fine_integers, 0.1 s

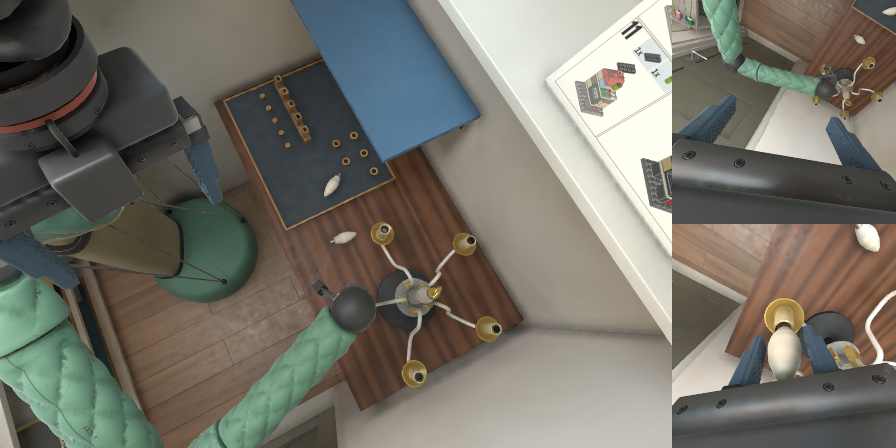R 656 -394 267, 1 0 -100, 46 89 1, 46. L 464 -316 933, -6 -28 -96, 83 51 -20, 110. Base. Camera 601 -400 1215, 5 24 -97, 99 -11 2
65551,-39350,26714,7407,30418,78,4593,46374,-31648,93259,14450,26589,-4263,11000,0,0,0

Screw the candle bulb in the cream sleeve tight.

65611,-39384,26752,279,31297,-5,4592,46382,-31647,93258,14448,26582,-4278,11000,-1,-14,-1
